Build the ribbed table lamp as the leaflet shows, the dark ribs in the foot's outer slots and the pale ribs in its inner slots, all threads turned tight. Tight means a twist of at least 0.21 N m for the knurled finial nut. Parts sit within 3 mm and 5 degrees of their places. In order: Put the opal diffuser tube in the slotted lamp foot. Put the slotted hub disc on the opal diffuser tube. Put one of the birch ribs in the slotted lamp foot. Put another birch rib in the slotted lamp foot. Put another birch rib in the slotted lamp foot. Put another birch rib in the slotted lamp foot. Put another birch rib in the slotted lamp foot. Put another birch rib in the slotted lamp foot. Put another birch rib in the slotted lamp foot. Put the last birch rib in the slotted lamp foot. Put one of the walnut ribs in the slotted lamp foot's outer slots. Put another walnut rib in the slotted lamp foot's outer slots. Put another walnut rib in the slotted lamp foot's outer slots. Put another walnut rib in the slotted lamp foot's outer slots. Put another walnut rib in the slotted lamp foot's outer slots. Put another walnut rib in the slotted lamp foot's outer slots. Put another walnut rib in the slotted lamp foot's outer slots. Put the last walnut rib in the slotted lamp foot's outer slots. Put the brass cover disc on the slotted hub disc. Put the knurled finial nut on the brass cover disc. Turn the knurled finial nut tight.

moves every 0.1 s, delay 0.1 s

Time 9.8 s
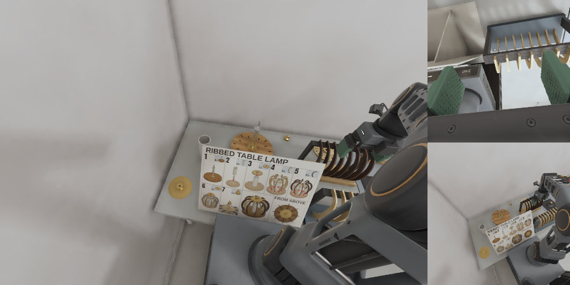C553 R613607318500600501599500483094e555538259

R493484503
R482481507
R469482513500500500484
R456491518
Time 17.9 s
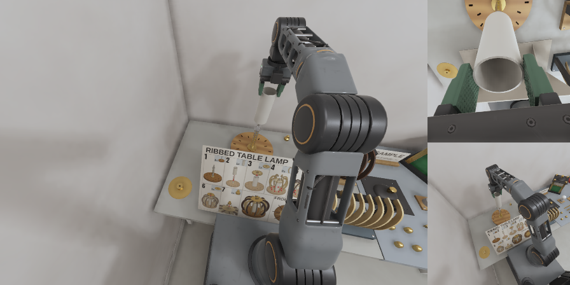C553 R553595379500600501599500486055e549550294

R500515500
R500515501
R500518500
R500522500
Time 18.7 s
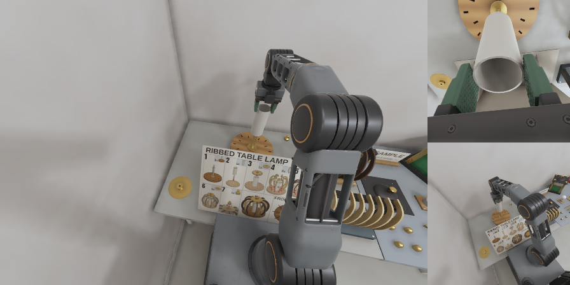C553 R553616379500600501599500485055e549551295

R500547499
R500544500
R500534499
R500523499
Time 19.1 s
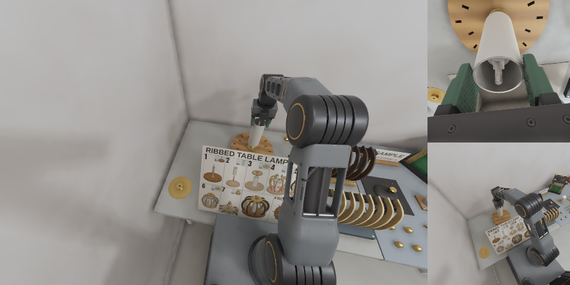C553 R553637379500600501599500485055e550555300

R500512499
hold
hold
hold
R500503501
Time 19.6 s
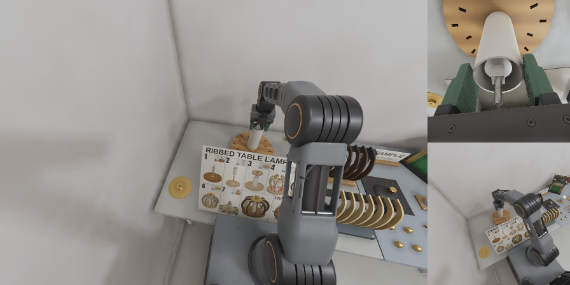C553 R553641379500600501599500485055e550555302

R501508501
R501508500
R500506500
R500505500
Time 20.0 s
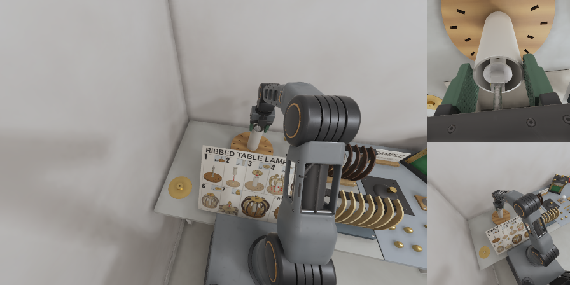C553 R553643379500600501599500485055e550556302

R500505500
R500503500
hold
R500501500
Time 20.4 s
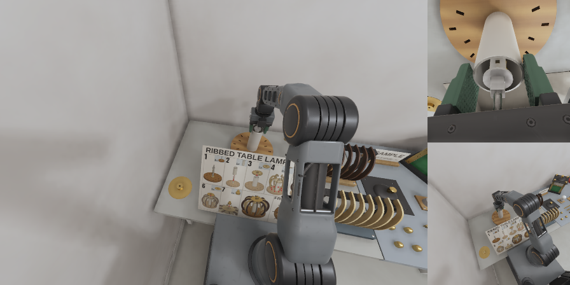C553 R553645379500600501599500485055e550557303

hold
R500501500500499500513
hold
hold
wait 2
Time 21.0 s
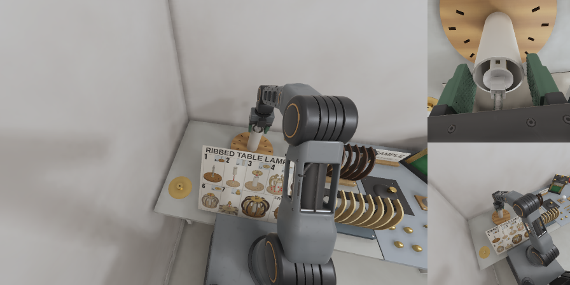C553 R553645379500600501599500486067e550557303

hold
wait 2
R500490500
R501478500500501500500
R504466500501504500500
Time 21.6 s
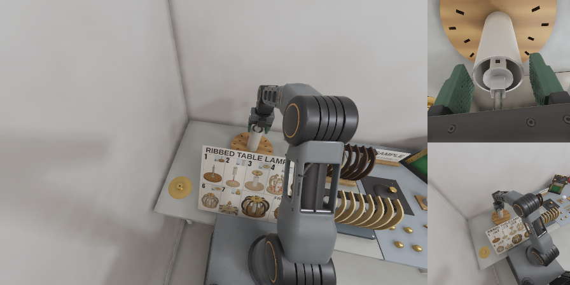C553 R553642379500600501599500486068e550556302

R509460502501508500495
R519465503502514500500
R530475503503520499495
R542491502503526499500
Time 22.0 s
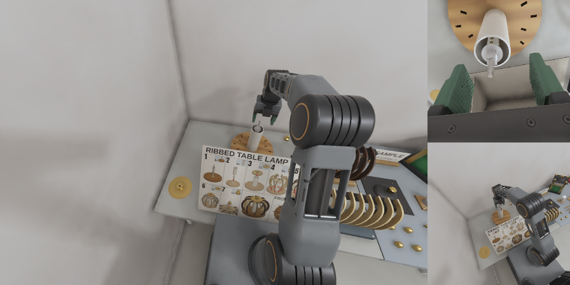C553 R558628380500600503597501474068e551553298

R552506501503530498495
R556518500502530498495
R556522498502528498500
R556525497502527498495
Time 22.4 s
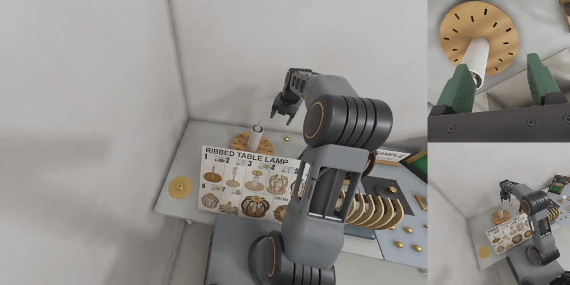C553 R579629380504600506577501436063e558554299

R556526497501526498500
R556527497501524498494
R556527497501522498500
R556526497501520498500
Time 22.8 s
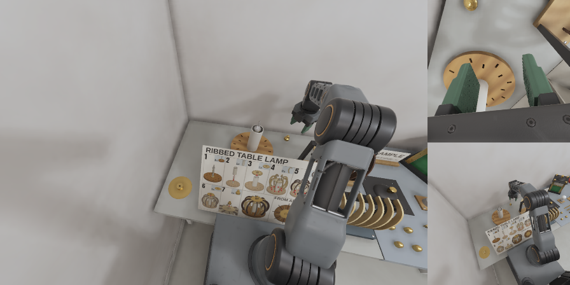C553 R603641379509599505546501411052e569561303

R556526496501519497500
R555527496501518497500
R555528496501517497500
R553531497500515497500
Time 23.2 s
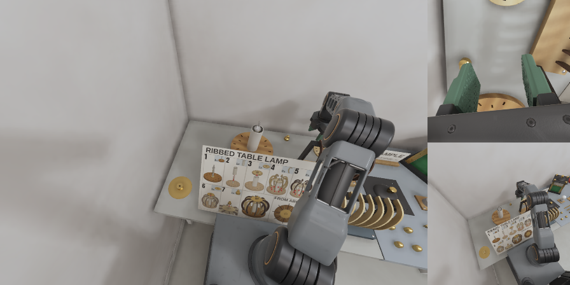C553 R631654377513599503515501401052e584577308

R550535497500513496500
R540537498500509496500
R529536499501505496500
R517530500
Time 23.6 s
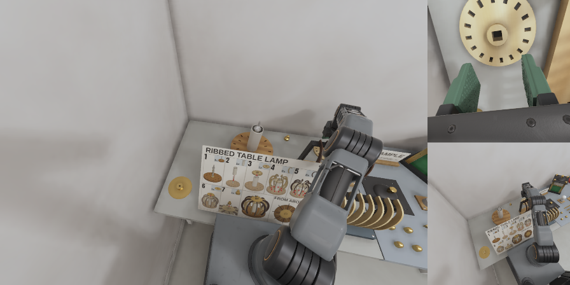C553 R649667375517599500498500400052e592592311

R507521501500500498500
R502510501
hold
hold
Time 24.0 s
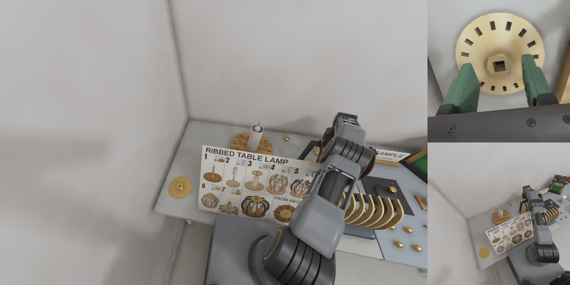C553 R654676375520598500496501400052e595601312

hold
R499504500
R499508500
R499513500
R500514500
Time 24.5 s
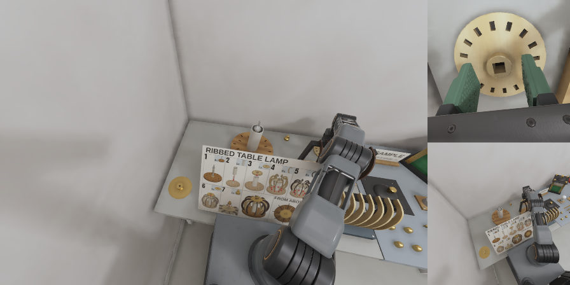C553 R654678375520598500496501400052e595602312

R500509500
hold
hold
R500500500500500500492
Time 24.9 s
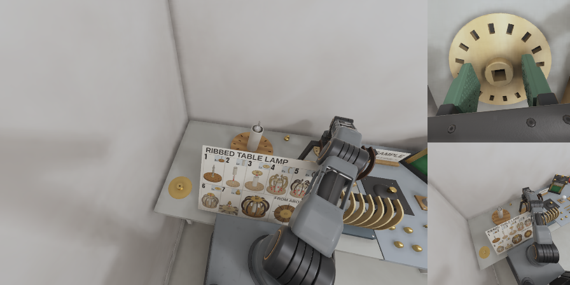C553 R654682375520598500496501400052e595604312

hold
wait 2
R500500500500500500492
R500500500500500500492
R500500500500500500492
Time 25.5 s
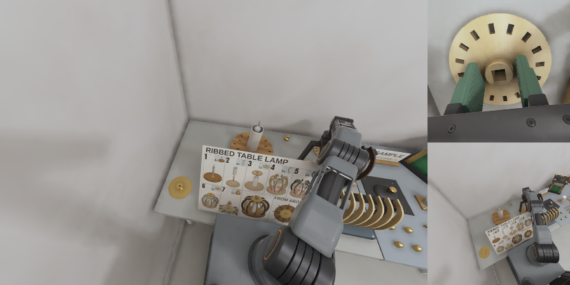C553 R654682375520598500496501400036e595604312

R500500500500500500492
R500500500500500500492
hold
R500499500500500500492
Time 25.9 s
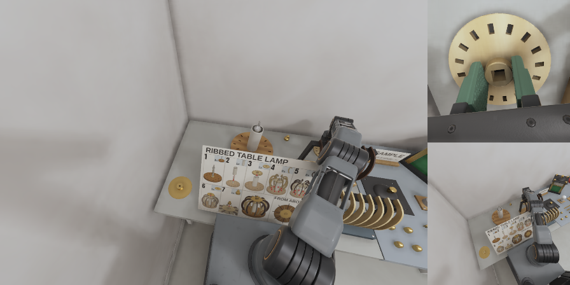C553 R654682375520598500496501400031e595604312

R500494500
R499487500
R494474500
R486463501500499500500
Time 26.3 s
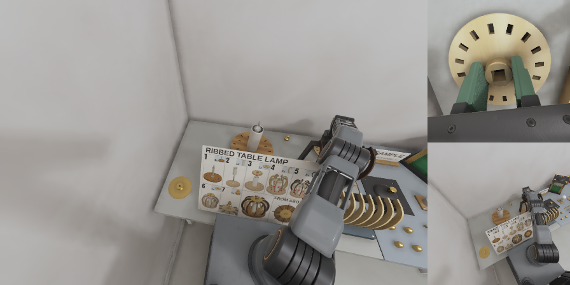C553 R653678375520598500496501400031e594598312

R472458502500498500500
R460458503500498500500
R453460504500497500500
R451463504499495501500
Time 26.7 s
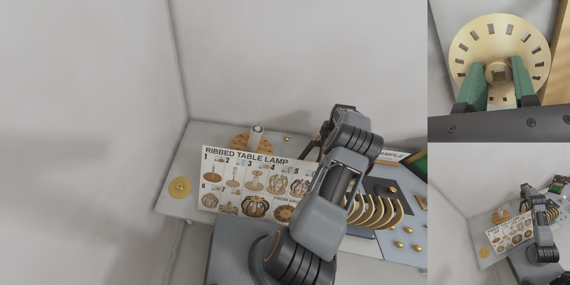C553 R640660376521598501499502400031e584578309

R449465504499492501500
R448466504500489500500
R447466504500485500500
R448467503499482501500
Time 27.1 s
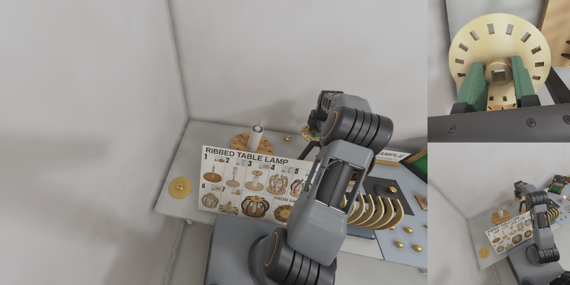C553 R617645378520598504513501401031e572563304

R447468502499478501500
R446468502500475500500
R446468502500473500500
R446469501500471501500
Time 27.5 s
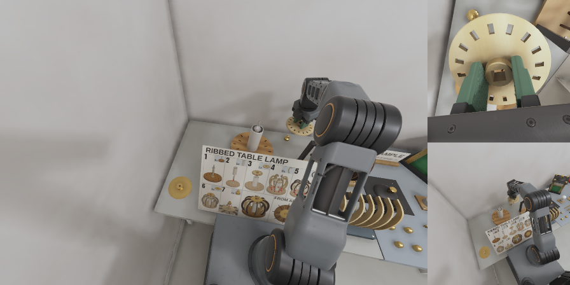C553 R597632379519598509541501409031e563555298

R445471501500468501500
R443472501500467500500
R445479501499467500500
R448488501499469500500
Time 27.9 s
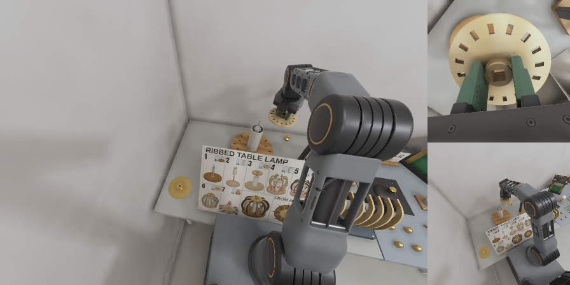C553 R570618379512598518581501442031e552547289

R458503501500475501500
R470515501500482501500
R484520501500490500500
R494517501
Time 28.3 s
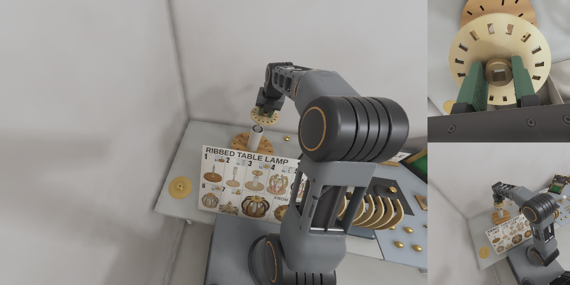C553 R555619379506598520595500470031e549546288

R499510499
hold
R500500500
hold
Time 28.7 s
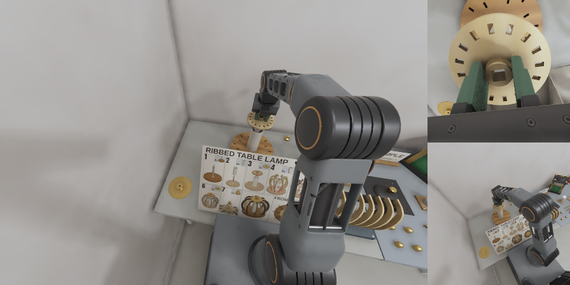C553 R553624379505598520596500473031e548547290

hold
R500502500
R500506501
R500512501
R500516500
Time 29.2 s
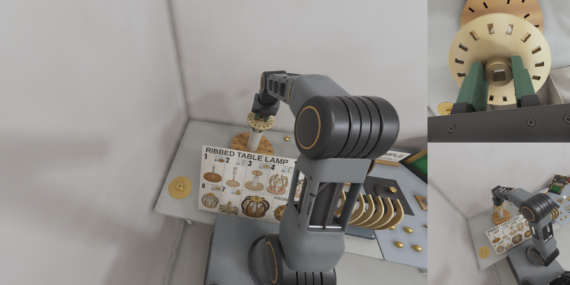C553 R553626380505598520596500473031e548548291

R500519499
R500520499
R500519500
R500516500
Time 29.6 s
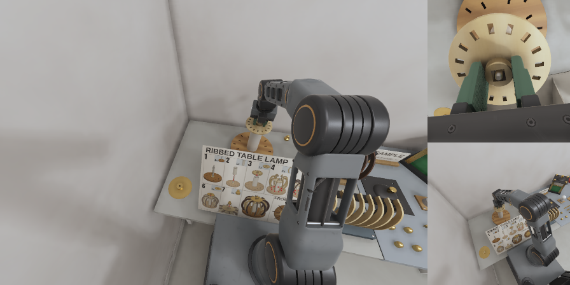C553 R553635379505598520596500473031e548549294

R500510500
hold
hold
R500501500500500500513
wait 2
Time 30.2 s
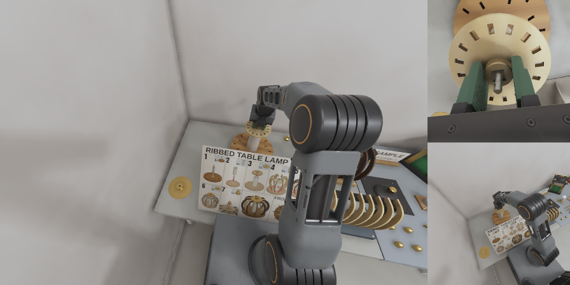C553 R553638380505598520596500473031e548550295

hold
hold
hold
hold
hold
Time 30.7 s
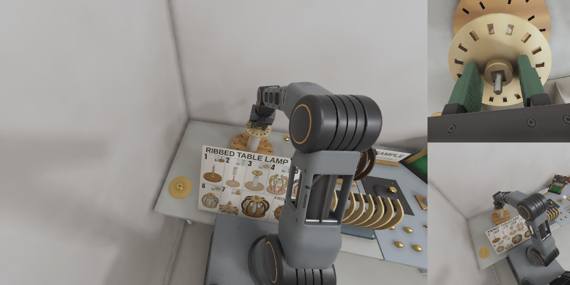C553 R553639379505598520596500473044e548550295

R500499500499505501500
R501499500498512501500
R501499500496521502500
R500499500495528503500
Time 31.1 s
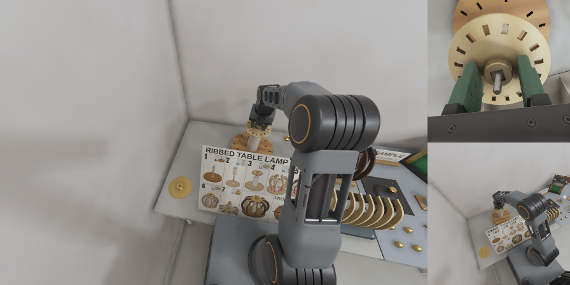C553 R553638379507598516590501456044e548551296

R500499499495532503500
R500499499495533504500
R500499500496533505500
R500499500496533505500
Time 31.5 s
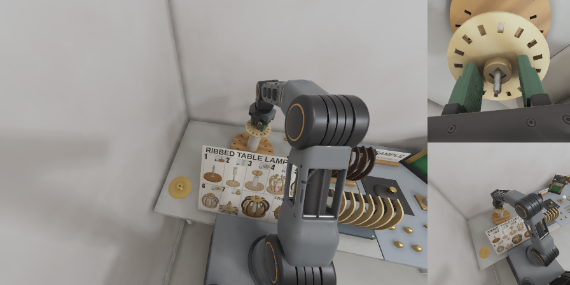C553 R553638379506600506563501422044e548553298

R499499500497529505500
R500499500498523504500
R500495500499514503500
R500493500500506501460
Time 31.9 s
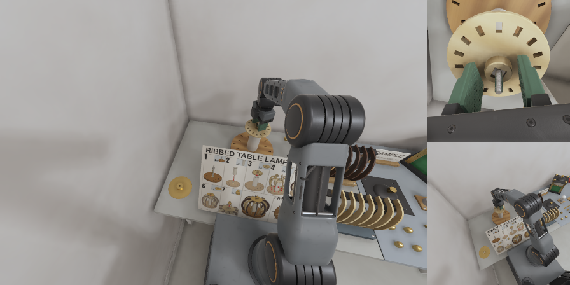C553 R553637379500600501527501404044e549555300

R500495500500502500460
R500498500500500500460
R500500500
hold
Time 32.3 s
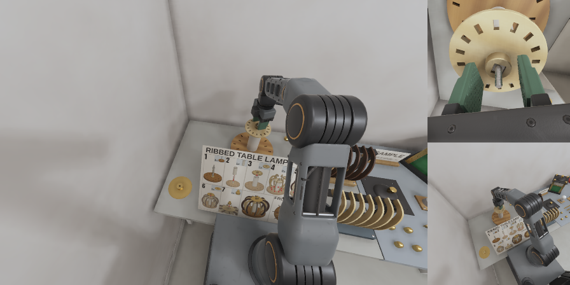C553 R553635379500600501525501403040e549554300

R500500500500500500465
hold
hold
hold
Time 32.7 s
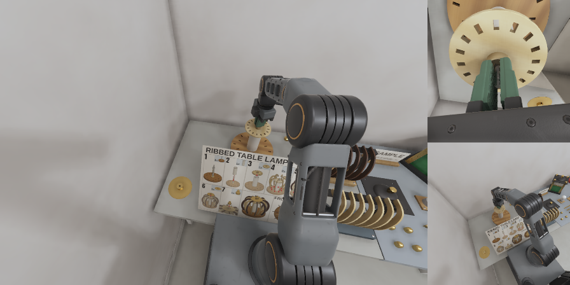C553 R553635379500600501525501403008e550554300

R500500500
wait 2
R500498500
R500496499499500500500
R501495497497500499500
R501495495495500499500
R502495492
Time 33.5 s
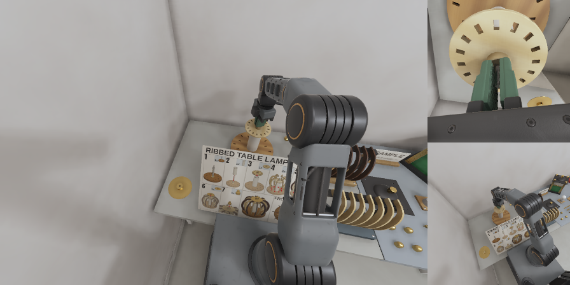C553 R553635379500600500525500403008e550554300

R503495488
R505495483
R505495482497500499500
R504495485
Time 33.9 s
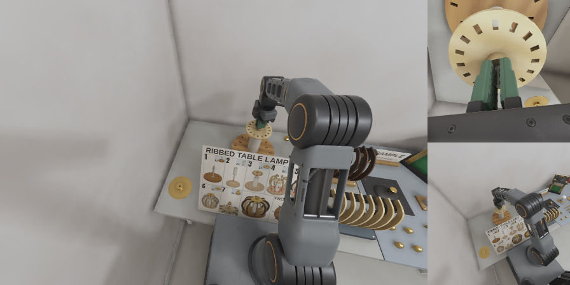C553 R554635374500600499525499403008e550552296

R503495488
R502496494499500500500
R500497498501500500500
R500499499501500500500
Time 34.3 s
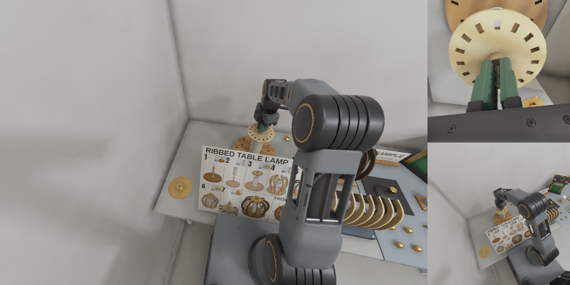C553 R555635372500600499525499403008e550551295

R500500500500500500500
R500501500500500500500
hold
hold
R500501500500500500516
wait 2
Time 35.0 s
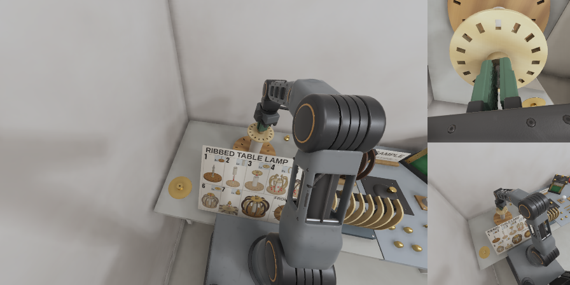C553 R555635372500600501525501403008e550550295

hold
hold
hold
hold
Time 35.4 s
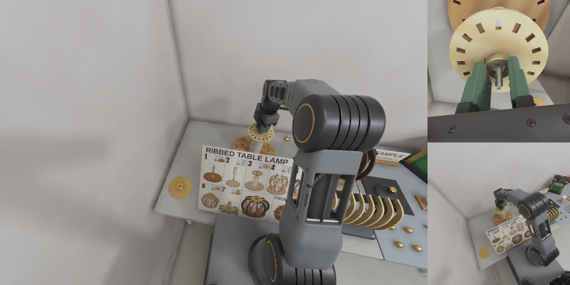C553 R555635372500600501525501403024e550550295

hold
R500485500
R500470499500500501491
R502464494499499504500
R507467486497496508500
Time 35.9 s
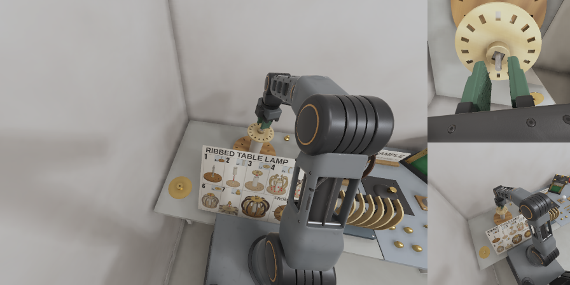C553 R555625371497600501526501403024e550548291

R515471473496491511500
R521475460496486511500
R526483451496482509500
R528489447496479507500
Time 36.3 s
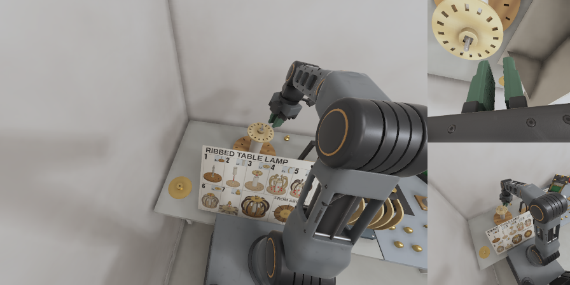C553 R563615355483598493544501410015e554542279

R529493446496476505500
R530496446496475504500
R531499446496475503500
R531500445496475503500
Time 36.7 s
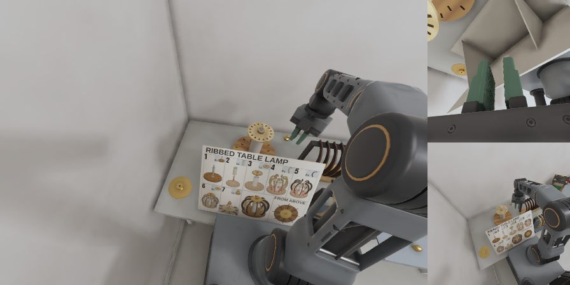C553 R577613332482597482573502432015e554539266

R531502445495475502500
R531505446495476502500
R531510448495478502500
R531516448494479501500
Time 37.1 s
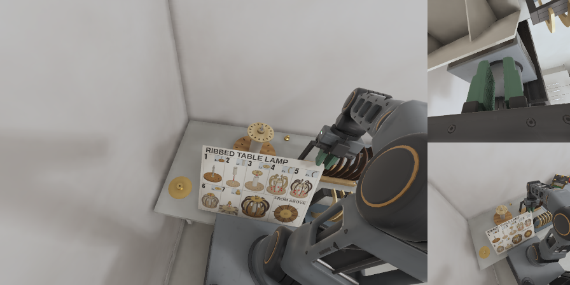C553 R588614311486595472591502458015e552538259

R528524452493483501500
R525531459492487501500
R519535470494492501500
R511536481496496500500
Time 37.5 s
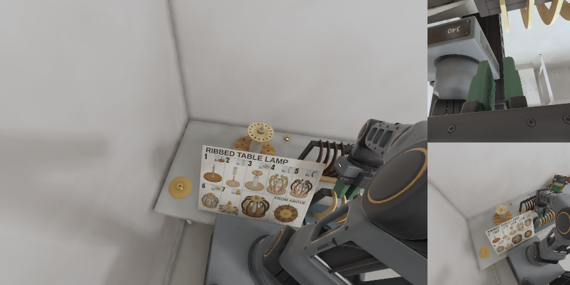C553 R600625292491592461598501479015e553537257

R505536491
R501535498499499499500
R500527500
R500517500
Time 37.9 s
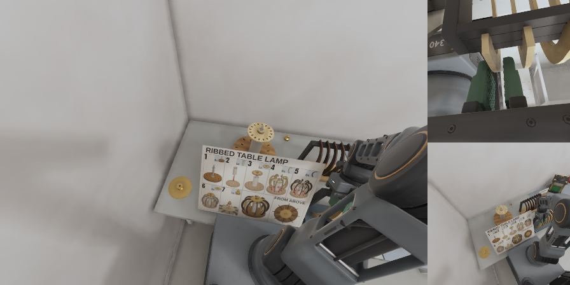C553 R602642288492590458598500481015e561540265

R500509500
R500503500500500500500
hold
hold
R500500500500500500486
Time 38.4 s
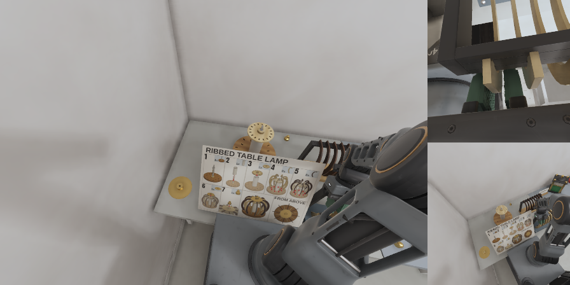C553 R602644288492590458598500481015e562540266

hold
hold
hold
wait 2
R500498501
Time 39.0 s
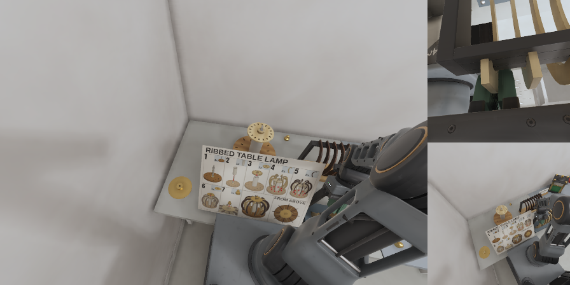C553 R602644288492590458598500481005e562540266

R500489500
R499478500
R499464500500501500500
R500453501500505500500
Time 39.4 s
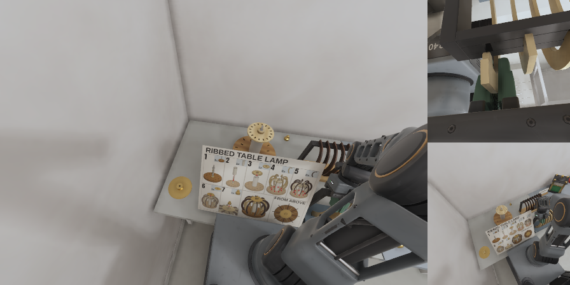C553 R602637288492591458598500481005e558538261

R498445500500513500500
R496440501499522500500
R495439507499530501500
R495442514500535501500
